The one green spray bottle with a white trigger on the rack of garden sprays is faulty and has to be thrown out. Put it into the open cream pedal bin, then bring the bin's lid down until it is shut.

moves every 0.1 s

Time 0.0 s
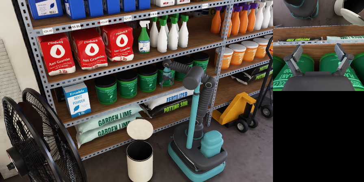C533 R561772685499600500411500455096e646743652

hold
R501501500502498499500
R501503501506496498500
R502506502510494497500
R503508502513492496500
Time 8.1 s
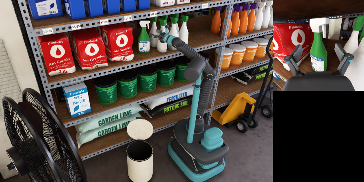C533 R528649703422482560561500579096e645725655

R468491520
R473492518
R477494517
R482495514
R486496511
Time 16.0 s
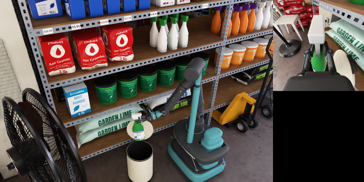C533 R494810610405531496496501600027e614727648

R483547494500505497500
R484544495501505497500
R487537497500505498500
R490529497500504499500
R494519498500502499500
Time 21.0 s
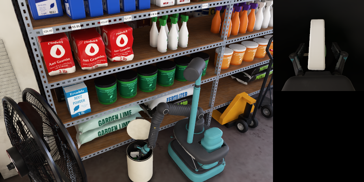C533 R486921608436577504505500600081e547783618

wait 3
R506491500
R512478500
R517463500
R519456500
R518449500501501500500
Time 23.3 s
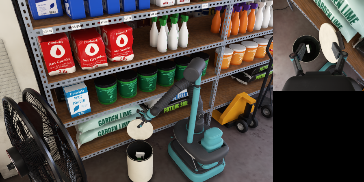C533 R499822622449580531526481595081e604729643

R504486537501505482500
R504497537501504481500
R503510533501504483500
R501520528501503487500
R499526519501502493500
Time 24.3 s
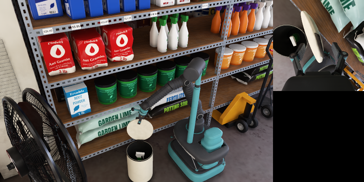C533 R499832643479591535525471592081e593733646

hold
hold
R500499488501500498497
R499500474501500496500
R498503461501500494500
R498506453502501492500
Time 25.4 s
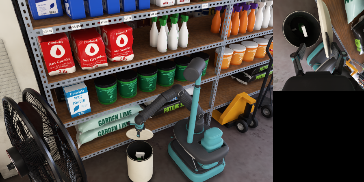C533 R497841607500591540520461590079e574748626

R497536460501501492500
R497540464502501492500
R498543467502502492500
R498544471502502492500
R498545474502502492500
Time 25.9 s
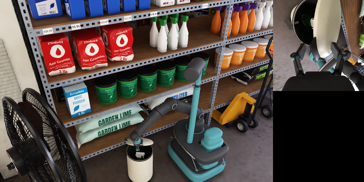C533 R496862588515589544516454587078e560769610

R498546479502502492500
R499546483502502492500
R500541489502501494500
R500534493501501495500
R500524496501501496500
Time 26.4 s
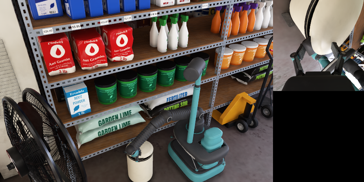C533 R495884580527584547512448585078e551794602

R499518498
R500509499
R500502500500500500500
hold
hold
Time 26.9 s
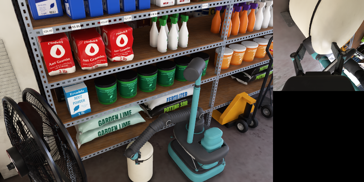C533 R495889579530583548511447584078e550799601

R501490496
R503480493499500501505
R506467494498500505500
R509460500498499509512
R510456504497498511500
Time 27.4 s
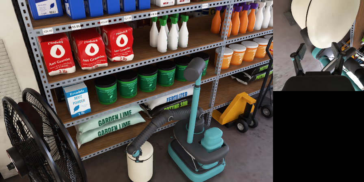C533 R498877577524586546514450585078e555786602

R511458506497498511516
R510463506497498510500
R508469505497498509500
R505477504498499507500
R504483503499499504500
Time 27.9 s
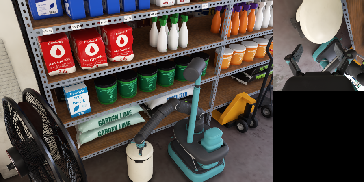C533 R502859580506591542520458588094e567764608

R503492501500500502500
R501496500500500501500
R500500500
hold
hold
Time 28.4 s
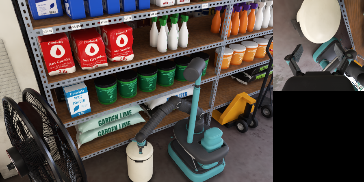C533 R503857580505591542520458589094e569762609

hold
hold
hold
hold
hold
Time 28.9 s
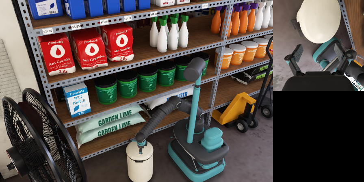C533 R503857580505591542520458589094e569762609

done
